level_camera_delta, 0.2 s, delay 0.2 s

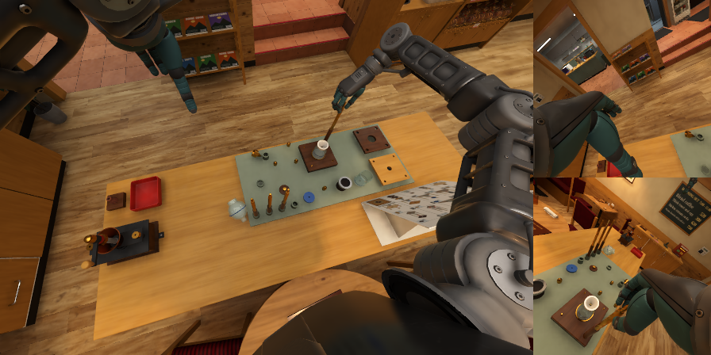R 292 521 511, 0 100 0, -92 0 -38, 20, tips 16 29 124, 23 65 125, 6 65 126, -10 40 66. L -158 231 280, 0 100 0, 52 0 -86, 96, tips 15 12 123, 21 -106 124, 4 -106 125, -13 -107 122. Head -31 67. Camera 794, 0 92 39, 100 0 0

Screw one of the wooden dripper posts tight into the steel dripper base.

R499500500500439500499t500500500i501501500m500501499r500499500 L500499500500500500500
